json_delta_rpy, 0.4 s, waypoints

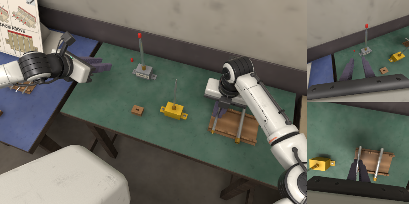R 583 -200 41, 1 0 -100, -5 -100 0, 9. L 586 215 173, 67 -22 -71, -31 -95 0, 32. Camera 174 -123 797, 45 18 -87, 31 -95 -4

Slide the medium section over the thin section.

{"right": {"position": {"x": -4.2, "y": 32.0, "z": 90.3}, "rotation": {"roll": 3.1, "pitch": -24.4, "yaw": 4.2}, "grip": 0.05}, "left": {"position": {"x": -0.1, "y": -0.1, "z": 0.2}}}
